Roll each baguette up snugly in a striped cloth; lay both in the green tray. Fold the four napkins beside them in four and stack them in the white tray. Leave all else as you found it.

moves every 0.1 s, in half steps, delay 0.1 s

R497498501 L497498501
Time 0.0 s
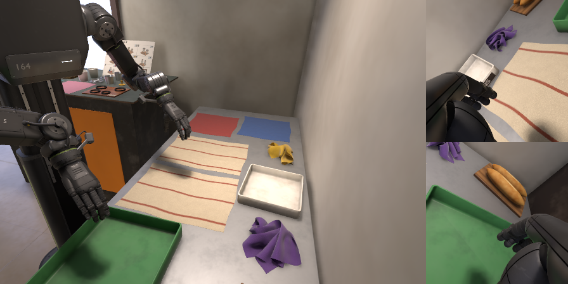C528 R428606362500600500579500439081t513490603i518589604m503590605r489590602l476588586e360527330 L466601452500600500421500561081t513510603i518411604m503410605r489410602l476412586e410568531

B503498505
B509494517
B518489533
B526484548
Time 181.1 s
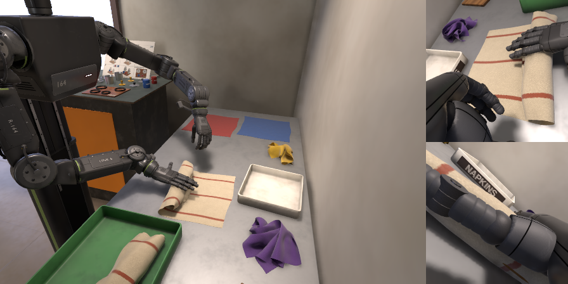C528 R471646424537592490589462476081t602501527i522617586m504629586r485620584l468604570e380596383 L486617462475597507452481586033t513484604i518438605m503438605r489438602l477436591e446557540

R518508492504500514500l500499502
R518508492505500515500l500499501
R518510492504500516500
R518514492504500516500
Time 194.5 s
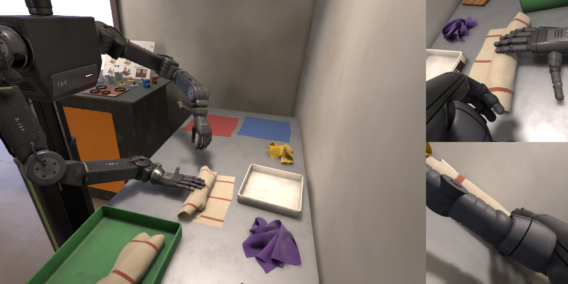C528 R481647421556582485579442479081t602501527i523620581m504629586r485621582l468603571e385596386 L486617462475597507452481586033t513484604i518438605m503438605r489438602l477436591e446557541

R510504494
R516504493
R518504492
R521504492
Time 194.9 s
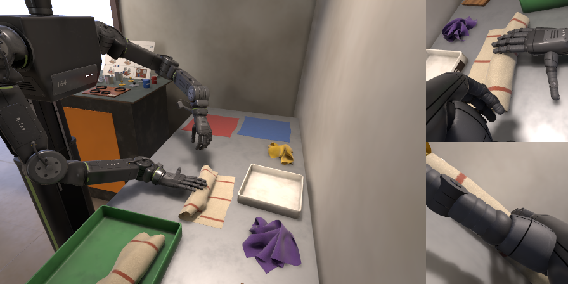C528 R483647420556582485579442479081t602501527i523621581m504629586r485621582l468604571e386595386 L486617462475597507452481586033t513484604i518438605m503438605r489438602l477436591e446557541

R524502491
R524502491502500504500
R524502491
R524502491501500505500
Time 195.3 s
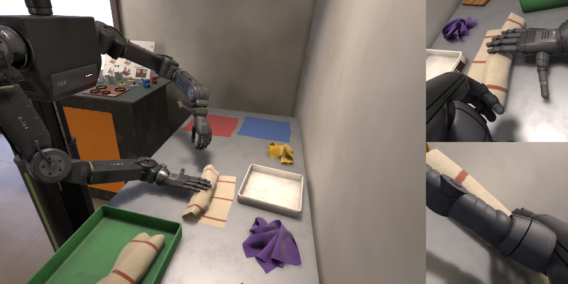C528 R486647419556582485579442479081t602501527i522620582m504629586r485621582l468605570e388595387 L486617462475597507452481586033t513484604i518438605m503438605r489438602l477436591e446557540

R524502491501500505500i500496504
R521502492503500506500
R518502492503500506500
hold
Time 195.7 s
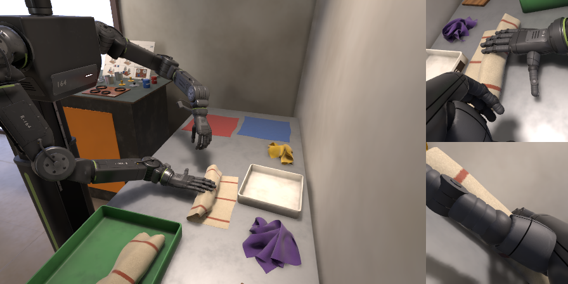C528 R490646418555583486580444479081t602501527i522620582m504629586r485621583l468605569e391594388 L486617462475597507452481586033t513484604i518438605m503438605r489438602l477436591e446557540

hold
hold
hold
hold
R505506496502500504500
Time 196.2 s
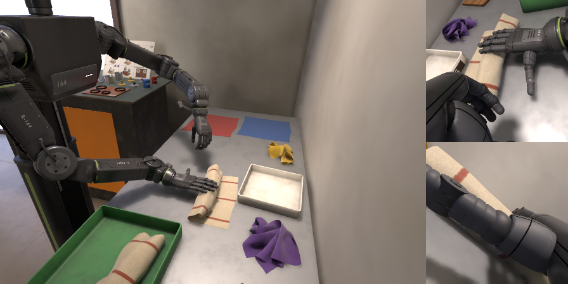C528 R491646418554583486580444479081t602501527i522620582m504629586r485621583l468605569e392593388 L486617462475597507452481586033t513484604i518438605m503438605r489438602l477436591e446557541

R510504494501500505500
R515504495503500506500
R516504493502500508500
R518504492502500508500
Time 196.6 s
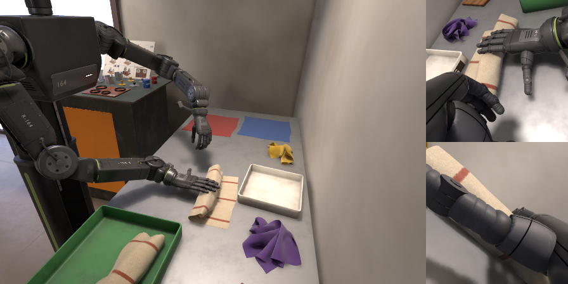C528 R493646418553584486581445478081t602501527i522619582m504629586r485621582l468605569e393593388 L486617462475597507452481586033t513484604i518438605m503438605r489438602l477436591e446557541

R519504491502500508500
R521504492
R521506492503500506500
R521506492503500506500
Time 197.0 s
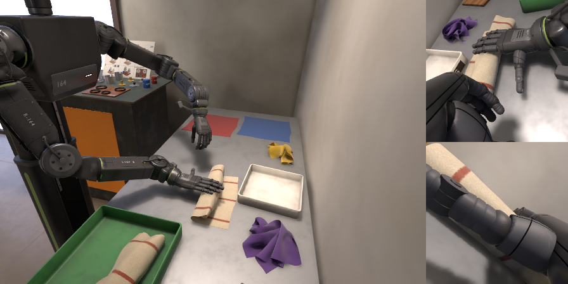C528 R496646417550585486582448478081t602501527i522620582m504629586r485621583l468605569e396592389 L485617462475597507452481586033t513484604i518438605m503438605r489438602l477436591e446557541

R519506491503500506500
R518508492
R516508493501500505500l500498503
Rl499497504
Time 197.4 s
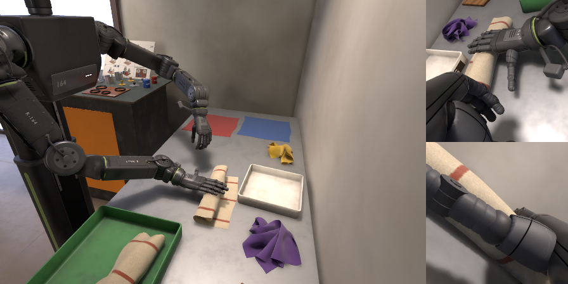C528 R500646415549586487583450477081t602501527i522620582m504629586r485621583l468605569e399590390 L486617462475597507452481586033t513484604i518438605m503438605r489438602l477436591e446557540

hold
R498508499
Rl501499501
hold
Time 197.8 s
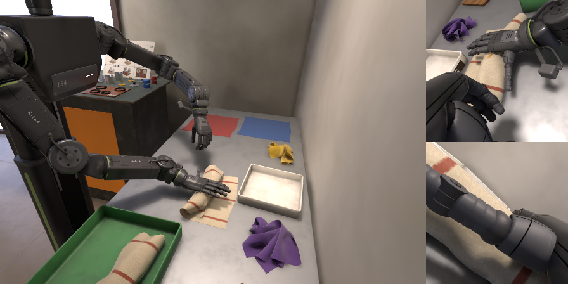C528 R501647415547587487584451477081t602501527i522617585m504629586r485620584l467603572e400590391 L486617462475597507452481586033t513484604i518438605m503438605r489438602l477436591e446557541

Rl501501499
hold
hold
hold
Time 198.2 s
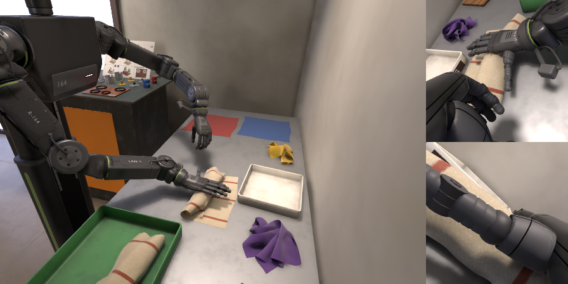C528 R501647415547587487584452477081t602501527i522616585m504629586r485620584l468603572e400590391 L486617462475597507452481586033t513484604i518438605m503438605r489438602l477436591e446557541

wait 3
R498496499
R496490500e503498490
R487484502
R475482504499500497500
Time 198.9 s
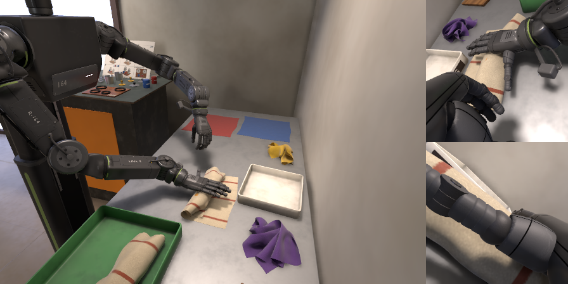C528 R501646415547588487584452477081t602501527i522616585m504629586r485620584l468603572e400590390 L486617462475597507452481586033t513484604i518438605m503438605r489438602l477436591e446557541

R459484506500500493500
R446490510497500489500
R437494512497500489500
R434498514497500489500
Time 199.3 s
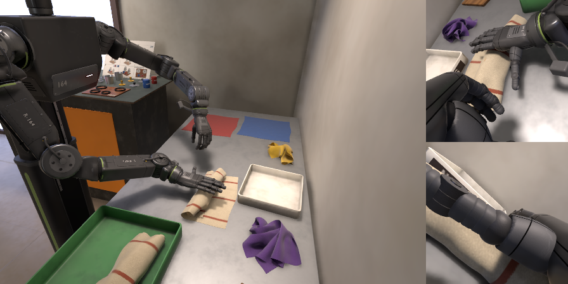C528 R496644416549586487583449477081t602501527i522616585m504629586r485620584l468603572e395592387 L486617462475597507452481586033t513484604i518438605m503438605r489438602l477436591e446557541

R440502511497500489500
R450506510
R466510506499500495500
R479514504
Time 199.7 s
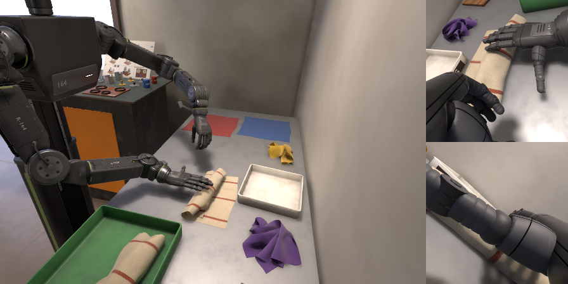C528 R486644418554583486580444478081t602501527i522616585m504629586r485620584l468603572e387595385 L486617462475597507452481586033t513484604i518438605m503438605r489438602l477436591e446557541

R490516501
R496516500
R498514499
R498510499500500500500
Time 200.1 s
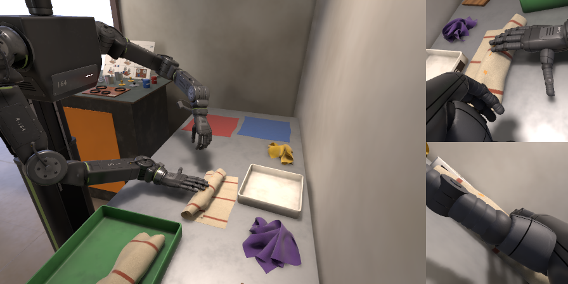C528 R484646419555582485579443479081t602501527i522619583m504629586r485620583l468603572e386595386 L486617462475597507452481586033t513484604i518438605m503438605r489438602l477436591e446557541

R498508499i500496504
hold
hold
hold
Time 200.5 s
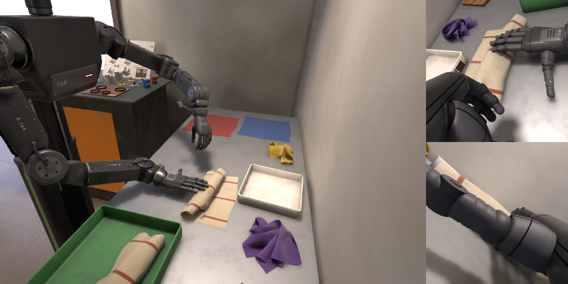C528 R484647419556581485578442479081t602501527i522621581m504629585r485622581l468603572e386595386 L486617462475597507452481586033t513484604i518438605m503438605r489438602l477436591e446557541

R504504498i500496505
R509504496i500496504
R515504495
R517504494
R520504493
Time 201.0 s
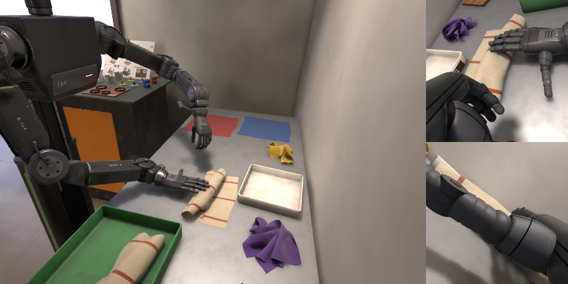C528 R485647419556581485578442479081t602501527i522621580m504629585r485622581l468603572e387595387 L486617462475597507452481586033t513484604i518438605m503438605r489438602l477436591e446557541

R520504493
R520504493i500496504
R520502493
R517502494
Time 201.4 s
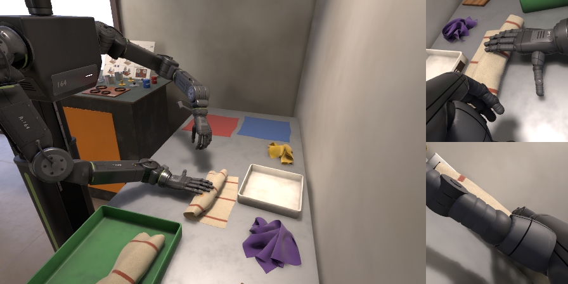C528 R488647418556581485578442479081t602501527i522621580m504629586r485622581l468604571e390594388 L486617462475597507452481586033t513484604i518438605m503438605r489438602l477436591e446557541

R515502495
R511502497
hold
Rl500499501
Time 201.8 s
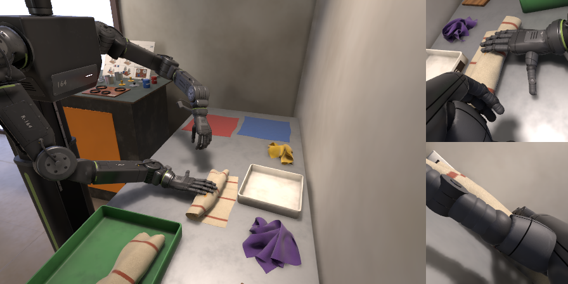C528 R491647417556581485579442479081t602501527i522620581m504629586r485621583l468604570e392593388 L486617462475597507452481586033t513484604i518438605m503438605r489438602l477436591e446557541

hold
hold
Ri500496504
hold
hold
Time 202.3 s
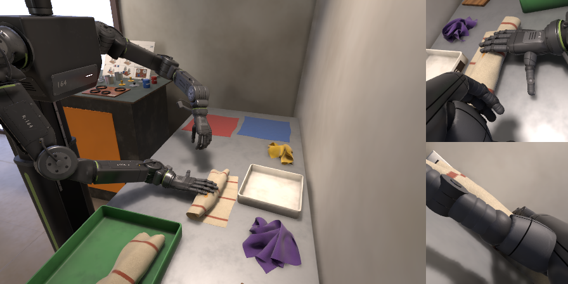C528 R492647417556581485579442479081t602501527i522620581m504629586r485621583l467604570e392593389 L486617462475597507452481586033t513484604i518438605m503438605r489438602l477436591e446557541

R504504498
R509504496
R515504495
R518504492
R520504493
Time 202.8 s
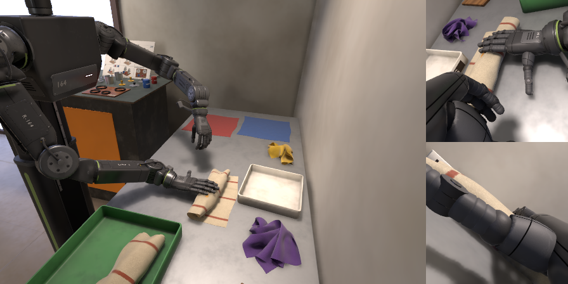C528 R493647417556581485579442479081t602501527i522620581m504629586r485621583l467604570e394593389 L486617462475597507452481586033t513484604i518438605m503438605r489438602l477436591e446557541

R520504493
R520504493
R520504493
R518504492
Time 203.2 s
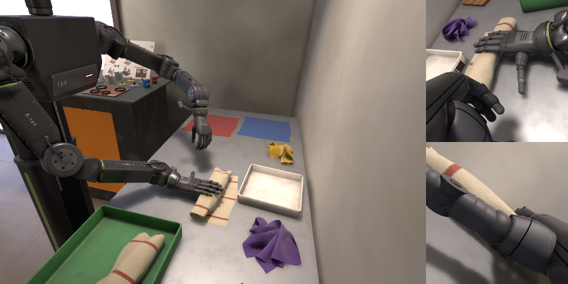C528 R497648416556581485579442479081t602501527i521619582m504629586r485621583l467604570e396592390 L486617462475597507452481586033t513484604i518438605m503438605r489438602l477436591e446557541

R517502494
hold
hold
R502504497
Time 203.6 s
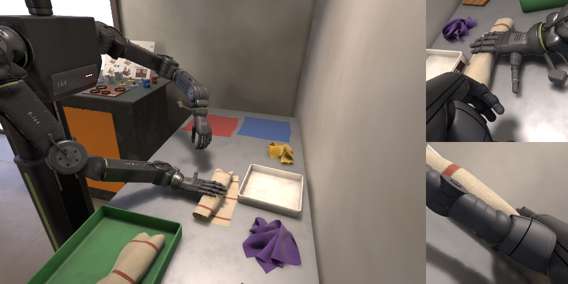C528 R499648415556581485579442479081t602501527i522618582m504629586r485621583l467604570e399591392 L486617462475597507452481586033t513484604i518438605m503438605r489438602l477436591e446557541

hold
hold
hold
R505504496
R510504494
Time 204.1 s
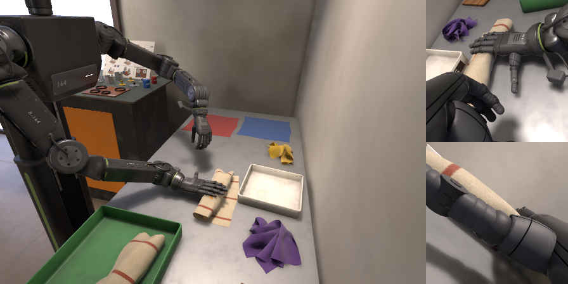C528 R500648415556581485579442479081t602501527i522618582m504629586r485621583l467604570e399590392 L486617462475597507452481586033t513484604i518438605m503438605r489438602l477436591e446557541

R517504491500500500500
R519504491
R521504492
R521502492500500500500
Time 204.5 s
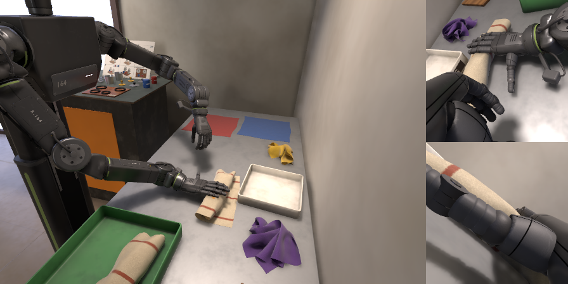C528 R502648414557581485578441479081t602501527i522618582m504629586r485621583l467604570e401589393 L486617462475597507452481586033t513484604i518438605m503438605r489438602l477436591e446557541

R521502492
R521502492
R518502492503500499500
R516502493e530480513
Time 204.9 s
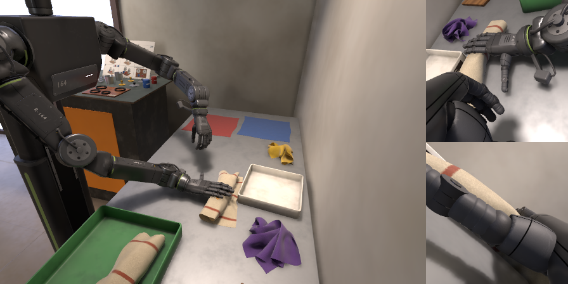C528 R506648413557580484578441480081t602501527i522618582m504629586r485621583l468604570e405587395 L486617462475597507452481586033t513484604i518438605m503438605r489438602l477436591e446557541

R510502494e523484509
Re518488506
R502502497499500502500
hold
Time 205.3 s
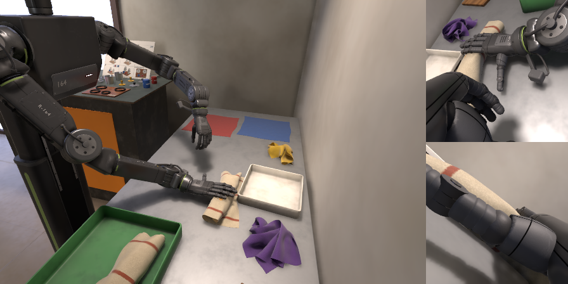C528 R508648412558580485577440479081t602501527i522618583m504629586r485621583l468604570e408585396 L486617462475597507452481586033t513484604i518438605m503438605r489438602l477436591e446557541

hold
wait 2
R499500497
R499498497
R501494498
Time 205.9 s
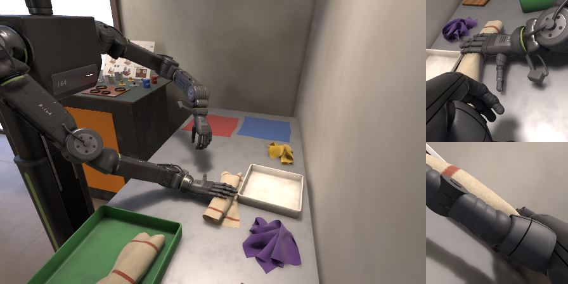C528 R508648412558580484577440480081t602501527i522618583m504629586r485620583l468604571e409585397 L486617462475597507452481586033t513484604i518438605m503438605r489438602l477436591e446557541

R501488498e506496485
R501480498502500504500
R499472497503500506500
R497464498505500512500
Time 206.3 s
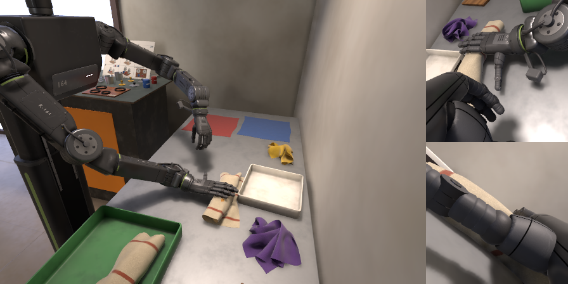C528 R509646412557580484578441479081t602501527i522616585m504629586r485620584l468604571e409585394 L486617462475597507452481586033t513484604i518438605m503438605r489438602l477436591e446557541

R496454500506500517500
R493442500506500525500
R490434501508500530500
R489430503509500536500
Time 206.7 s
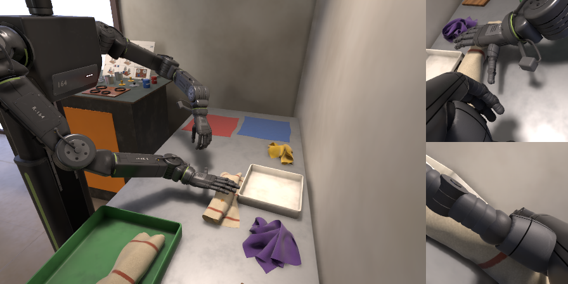C528 R508640412549586487583449477081t602501527i522616585m504629586r485620584l468604571e407585387 L486617462475597507452481586033t513484604i518438605m503438605r489438602l477436591e446557541

R488428505511500537500
R488428505512498539500
R488428505512498539500e531468474
R488436505509498536500e534466481
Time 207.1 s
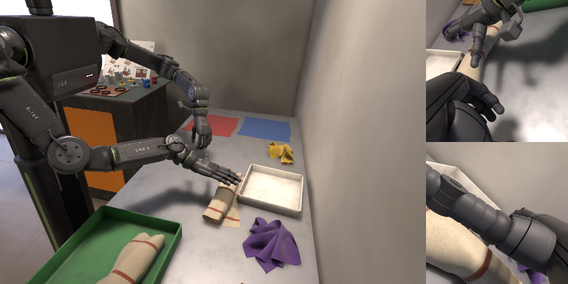C528 R506629413531595492591468475081t602501527i522616585m504629586r485620584l468604571e408583381 L486617462475597507452481586033t513484604i518438605m503438605r489438602l477436591e446557541

R489444503508500530500
R492456502506500525500
R493468500504500516500
R495480501503500511500
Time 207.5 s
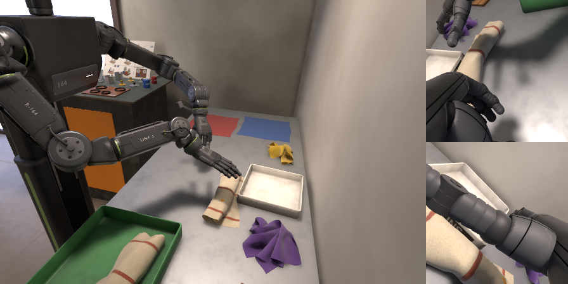C528 R504619414513599497596487474081t602501527i522616585m504629586r485620584l468604571e413578378 L486617462475597507452481586033t513484604i518438605m503438605r489438602l477436591e446557541

hold
hold
hold
hold
